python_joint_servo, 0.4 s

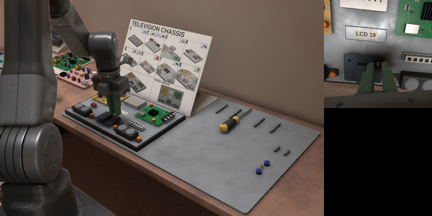R joints -36 40 99 0 41 26, 449 207 765, 0 0 -100, 18 -98 0, 12. Torso joints 351. Base. Camera -167 -620 1355, 61 61 -50, 68 -73 -7
arm.servo_j([-0.636, 0.693, 1.732, -0.001, 0.715, 0.457])
arm.gripper.move(0.012)
torso.move(0.351)
base.move(0.000, 0.000, 0.000)

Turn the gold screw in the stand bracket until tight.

arm.servo_j([-0.637, 0.695, 1.729, -0.001, 0.718, -0.468])
